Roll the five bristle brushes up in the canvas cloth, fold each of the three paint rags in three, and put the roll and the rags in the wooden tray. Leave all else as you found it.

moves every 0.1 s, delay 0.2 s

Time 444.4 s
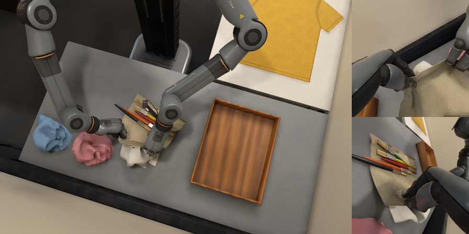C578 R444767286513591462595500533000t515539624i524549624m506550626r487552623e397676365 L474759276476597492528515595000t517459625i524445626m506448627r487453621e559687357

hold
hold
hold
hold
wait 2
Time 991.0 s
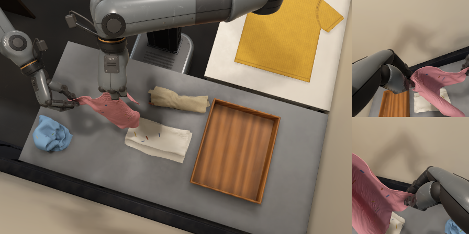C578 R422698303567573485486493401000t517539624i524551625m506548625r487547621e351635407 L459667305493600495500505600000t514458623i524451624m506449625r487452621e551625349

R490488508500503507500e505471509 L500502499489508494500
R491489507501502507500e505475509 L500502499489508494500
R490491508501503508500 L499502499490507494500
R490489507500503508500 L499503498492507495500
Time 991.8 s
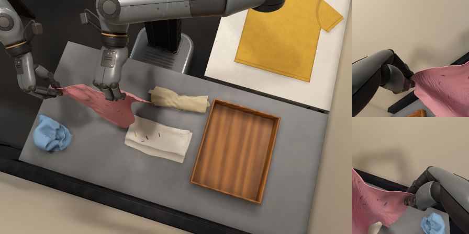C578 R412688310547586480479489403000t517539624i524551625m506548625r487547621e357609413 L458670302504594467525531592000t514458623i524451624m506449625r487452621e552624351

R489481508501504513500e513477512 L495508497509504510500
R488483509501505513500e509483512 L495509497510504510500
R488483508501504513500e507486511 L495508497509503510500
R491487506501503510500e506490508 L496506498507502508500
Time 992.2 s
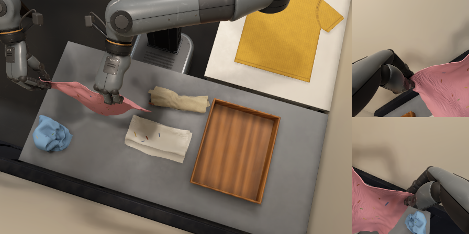C578 R407682313531593479475486404000t517539624i524552625m506548625r487547621e363597419 L456673301493596474527526593000t514458623i524451624m506449625r487452621e556627352

R495491504501502507500e505494505 L497504499505502506500m500509495
R498496502e503497502
Re501498500
L500500500
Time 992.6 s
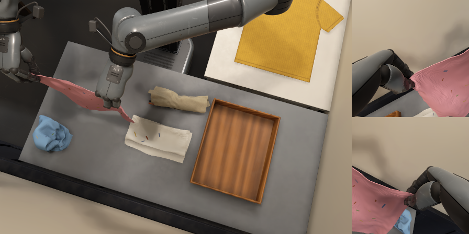C578 R402676316514597479473483405000t517539624i524552625m506547625r487547621e365593423 L454676301480597487528519594000t514458623i524452624m506449625r487452621e558630353

R499500500500501500500
hold
L500500500
hold
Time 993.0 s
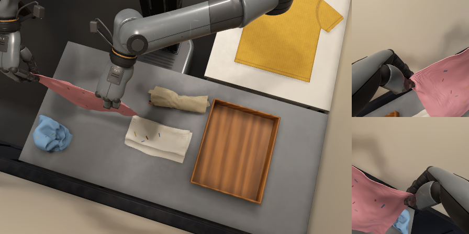C578 R401675316512597479472483405000t517539624i524552625m506547625r487547621e366593423 L454676301478597488528518594000t513458623i524452624m506449625r487452621e558630353

hold
hold
hold
hold
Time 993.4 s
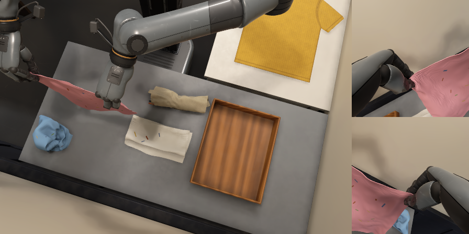C578 R401675316512597479472483406000t517539624i524552625m506547625r487547621e366593423 L454676301478597488528518594000t513458623i524452624m506449625r487452621e558630353

hold
hold
hold
hold
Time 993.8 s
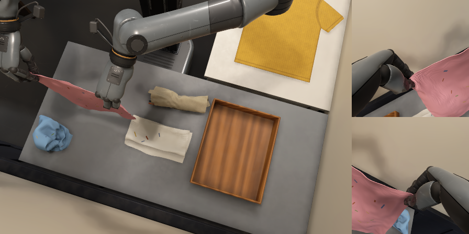C578 R401675316512597479472483406000t517539624i524552625m506547625r487547621e366593423 L454676301479597488528518594000t513458623i524452624m506449625r487452621e558630353

hold
hold
hold
hold
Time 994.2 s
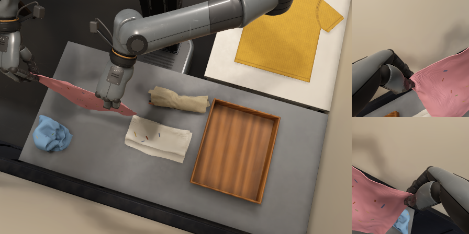C578 R401675316512597479472483406000t517539624i524552625m506547625r487547621e366593423 L454676301479597488528518594000t513458623i524452624m506449625r487452621e558630353

hold
hold
hold
hold
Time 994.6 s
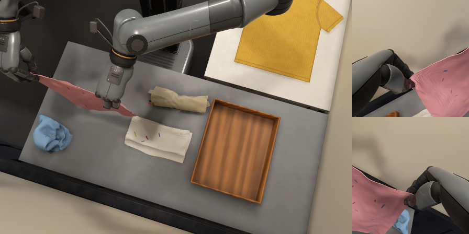C578 R401675316512597479472483406000t517539624i524552625m506547625r487547621e366593423 L454676301479597488528518594000t513458623i524452624m506449625r487452621e558630353

hold
hold
hold
hold
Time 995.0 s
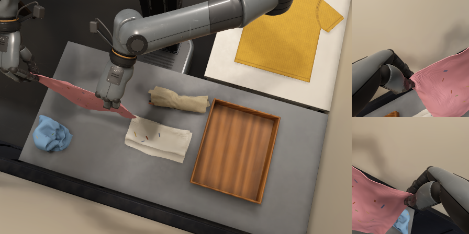C578 R401675316512597479472483406000t517539624i524552625m506547625r487547621e366593423 L454676301479597488528518594000t513458623i524452624m506449625r487452621e558630353

hold
hold
hold
hold
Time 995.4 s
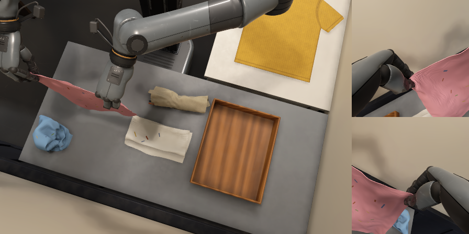C578 R401675316512597479472483406000t517539624i524552625m506547625r487547621e366593423 L454676301479597488528518594000t513458623i524452624m506449625r487452621e558630353

R496501498 L495502498
R489504495e492509499 L489504495
R481507490e486517498 L482507490
R474510487e483521497 L476509486
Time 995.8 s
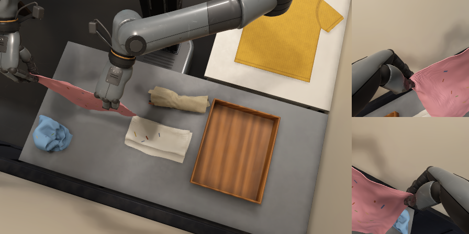C578 R401675316512597479472483406000t517539624i524552625m506547625r487547621e366593423 L453677300478597488528518594000t513458623i524452624m506449625r487452621e557630352

R471511486e484522497 L473510485
R472511486e485522497 L474510485
R473510486e487521496 L475510486
R473509487499500501500e488520496 L475510486
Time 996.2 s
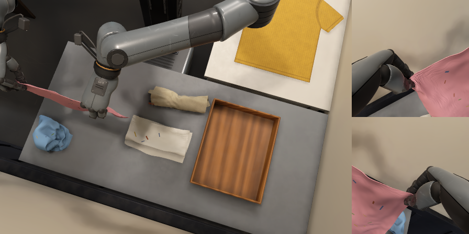C578 R391679311512597479472483405000t517539624i524552625m506547625r487547621e359601421 L444680295479597488528518594000t513458623i524452624m506449625r487452621e548633346

R474509487e489520496 L475510486
R474510487e491520496 L476510487
R479513492e492518497 L481512491
R487514497e494514498 L488513496
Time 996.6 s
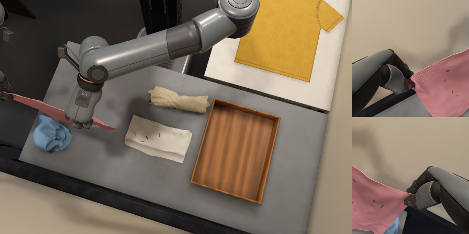C578 R378684303512597479472483405000t517539624i524552625m506547625r487547621e354610419 L431685288479597488528517594000t513458623i524452624m506449625r487452621e536636341

R496514503 L496514503
R502515508 L502516508
R505514512 L505515512
R505514515 L505514515
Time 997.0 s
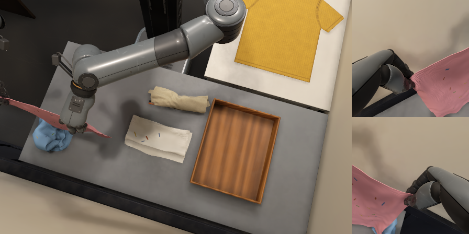C578 R373690303512597479472483405000t517539624i524552625m506547625r487547621e351616418 L426692287479597488528517594000t513458623i524452624m506449625r487452621e530639339

R505513516 L505512517
R505513517 L505512517
R505512517 L505512517
R505512517 L505512517
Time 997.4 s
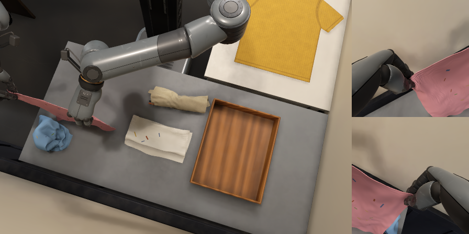C578 R375696309512597478472482406000t517539624i524552625m506547625r487547621e348620422 L429698293478597488528518594000t513458623i524452624m506449625r487452621e533641340

R506514517 L506513517
R506515517 L505515516501500499500
R505516516 L504517515
R504518515501500500500 L504517515500500499500
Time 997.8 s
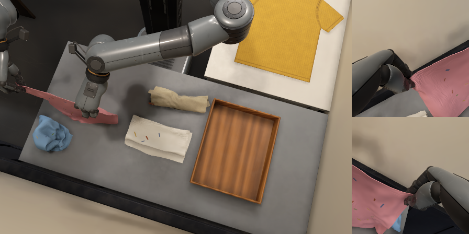C578 R378702316512597478472482406000t517539624i524552625m506547625r487547621e346624427 L431704301478597488528518594000t513458623i524452624m506449625r487452621e536643340

R504519515e498505504 L504518515
R504518515 L505518515500500499500
R505517515 L505518516
R505518515 L504517515500500499500
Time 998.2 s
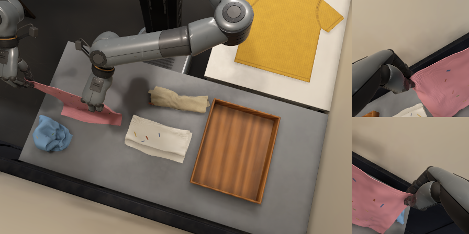C578 R379710323512597479472483406000t517539624i524552625m506547625r487547621e344627429 L433711307480597488528517594000t513458623i524452624m506449625r487452621e537645340

R504518515 L504517515
R504517514 L504516514499500499500
R504513511 L504513511
R503509507 L503509507
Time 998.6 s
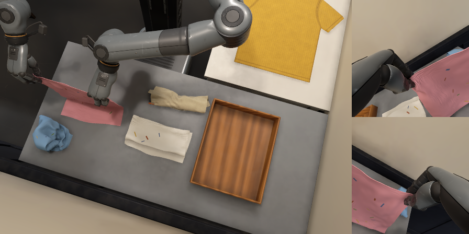C578 R381717330512597479472483406000t517539624i524552625m506547625r487547621e343631432 L435719314481597488528517594000t513458623i524452624m506449625r487452621e537649341

R501504504 L501504503
R500501501
L500500501
hold
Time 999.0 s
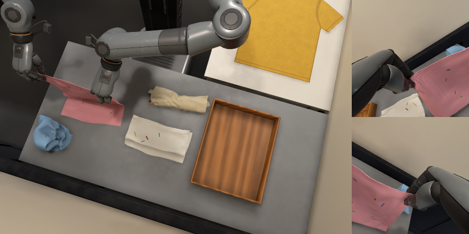C578 R382721332512597479472483406000t517539624i524552625m506547625r487547621e342633433 L435722316482597487528518594000t513458623i524452624m506449625r487452621e537651341

hold
hold
hold
hold
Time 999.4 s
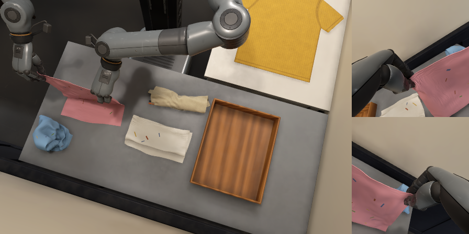C578 R382721332512597479472483406000t517539624i524552625m506547625r487547621e342633433 L435722317482597487528518594000t513458623i524452624m506449625r487452621e537651341

hold
hold
hold
R501501503 L501501503500499500500
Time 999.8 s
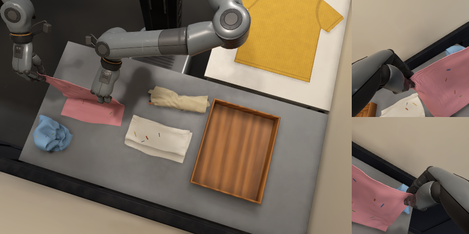C578 R382721332512597479472483405000t517539624i524552625m506547625r487547621e342633433 L435722317482597487528518594000t513458623i524452624m506449625r487452621e537651341

R501502505500499500500 L502502508500498499500
R502504509500497500500 L503504515500497499500
R503505512500496500500 L504505519500496499500
R503505513500496500500 L505506521500496498500
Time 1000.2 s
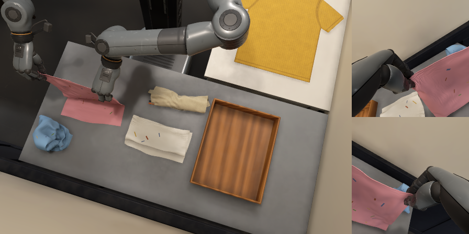C578 R382721334512597479473483405000t517539624i524552625m506547625r487547621e342634433 L436723319483598487526517595000t514458623i524452624m506449625r487452621e536651341

R503506512500496500500 L505506520499496498500
R502507508500496500500 L503507515499496499500
R500508503500497500500 L502508508500497499500
R499510494500498500500e500504491 L500510496
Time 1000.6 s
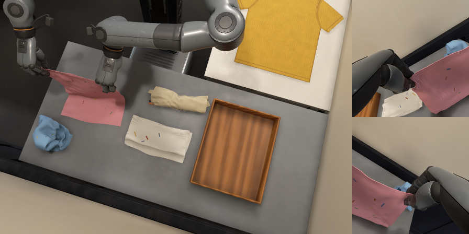C578 R384724339514597480479483404000t517539624i524552625m506548625r487547621e342635437 L438726328485598485521518596000t514458623i524451624m506449625r487452621e534653340

R498512486e501504482 L497512487500499500500
R497513482 L497513483
R497513483 L498513482
R497514484 L497514484
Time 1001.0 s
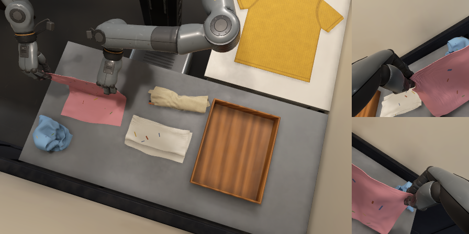C578 R383729336514597480482483403000t517539624i524552625m506548625r487547621e342636434 L437730325487598485518518597000t514458623i524451624m506449625r487452621e532656340

R497514485 L497514485
R497514485 L497514485
R497515485 L497514484
R497515485 L497515484
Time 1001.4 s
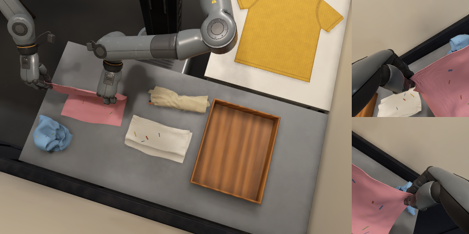C578 R382735328514597480482483403000t517539624i524552625m506548625r487547621e343641426 L436737318487598485518518597000t514458623i524451624m506449625r487452621e531659340

R497515485 L498515485
R497515485 L498515485
R497515485 L497515486
R497515486 L497515486
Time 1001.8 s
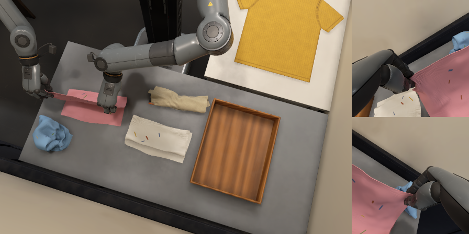C578 R380742321514597480482483403000t517539624i524552625m506548625r487547621e344647420 L435743311487598485518517597000t514458623i524451624m506449625r487452621e528662340

R497515486 L497515485
R497515485 L497515485
R497516486e507513488 L497516485
R497516487 L498516486
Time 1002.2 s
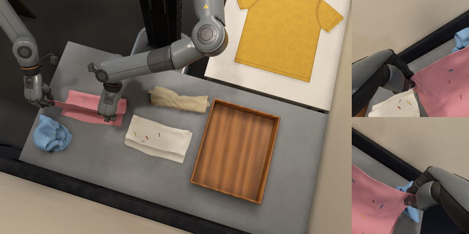C578 R379749315514597480482483403000t517539624i524552625m506548625r487547621e346654415 L434750304487598485518517597000t514458623i524451624m506449625r487452621e525665341

R497515488 L498515488
R498512491 L499512491
R499508494 L499508494
R500504497 L500504497
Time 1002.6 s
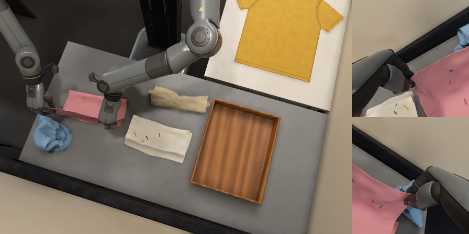C578 R378756309514597480482483403000t517539624i524552625m506548625r487547621e349661411 L433757299487598485518517597000t514458623i524451624m506449625r487452621e521669342

hold
hold
hold
hold
hold
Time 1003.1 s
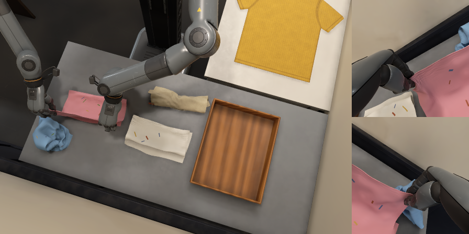C578 R378757308514597480482482403000t517539624i524552625m506548625r487547621e351663409 L432759297486598485518518597000t514458623i524451624m506449625r487452621e520670342

R500502503 L500502503
R501505507499500501500 L501504506499500499500
R502508511498500501500 L502508511498500499500
R503510514497500500500 L502510515497500499500
R503512517497500500500 L502512517496499499500e494503501
